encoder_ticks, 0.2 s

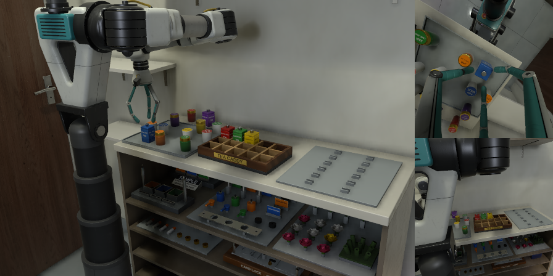R joints 86 12 -105 119 79 -79 21, 389 104 106, 0 0 -100, 4 100 -1, 56, tips 0 -34 199, 30 17 199, -30 17 199. Torso joints 499. Base. Camera -755 -974 604, 77 53 -36, 55 -83 -4
3030,2187,857,3401,2949,1152,2284,56,0,-34,199,30,17,199,-30,17,199,499,0,0,2048

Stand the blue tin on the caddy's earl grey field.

3014,2185,841,3392,2927,1163,2278,56,0,-34,199,30,17,199,-30,17,199,499,0,0,2048
